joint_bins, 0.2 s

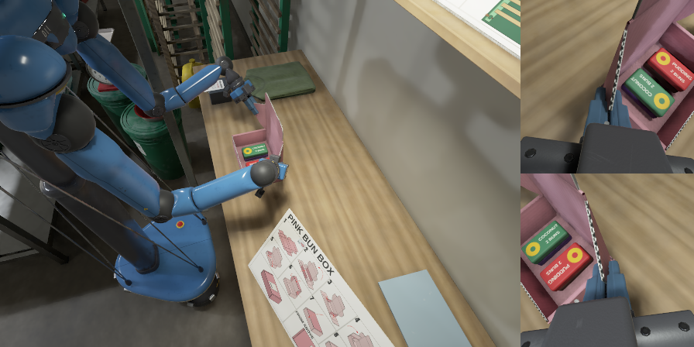R joints 6 8 102 38 -82 -54, 577 -134 161, 46 56 -69, 78 -63 1, 6. L joints 13 13 95 42 -87 -63, 592 178 161, 42 -59 -69, -83 -56 -2, 6. Torso joints 755. Base. Camera 325 -714 970, 18 57 -81, 95 -31 -1

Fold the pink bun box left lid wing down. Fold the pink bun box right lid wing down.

103 104 155 81 167 197 0 112 99 161 96 168 184 0 128 128 128 128
